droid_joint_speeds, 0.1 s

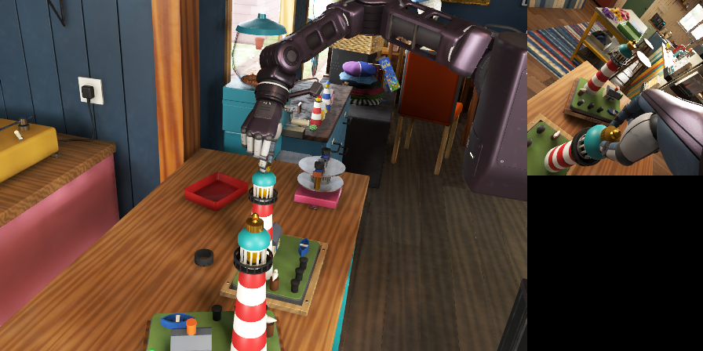R joints 106 36 -116 102 123 -40 -41, 464 -23 278, 1 -1 -100, 3 100 -1, 10, tips 13 24 104, 13 56 105, 5 37 56, -8 34 51, -18 33 46. Torso joints 827. Base. Camera 256 769 652, 23 -87 -44, -96 -28 5

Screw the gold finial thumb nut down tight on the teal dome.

[0.46, -0.15, -0.63, 0.32, -0.55, 0.68, 1.27, 1.00, 0.003, 0.016, -0.005, 0.002, -0.017, -0.008, 0.000, 0.000, 0.000, 0.000, 0.000, -0.012, -0.001, 0.002, -0.009, 0.002, 0.000, 0.000, 0.00]
